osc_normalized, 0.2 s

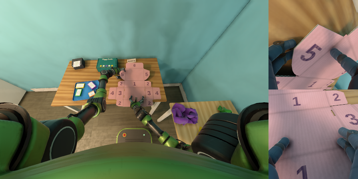R 469 -29 20, 86 -18 -48, -16 -98 8, 98, tips 0 -58 145, 12 57 147, -12 57 147. L 743 131 50, 40 -44 -80, 48 -65 59, 66, tips 0 42 141, 12 -41 143, -12 -41 143. Base. Head 0 61. Camera 97 0 848, 49 0 -87, 0 -100 0

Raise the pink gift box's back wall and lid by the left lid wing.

[0.000, 0.000, 0.000, 0.000, 0.000, 0.000, -0.62, 0.000, 0.000, 0.000, 0.000, 0.000, 0.000, 0.000, 0.000, 0.000, -0.007, -0.051, 0.071, -0.048, -0.118, -0.091, -0.08, 0.000, 0.007, 0.007, 0.000, -0.006, 0.004, 0.000, -0.007, 0.006, 0.000, 0.000, 0.000, 0.000, 0.000]
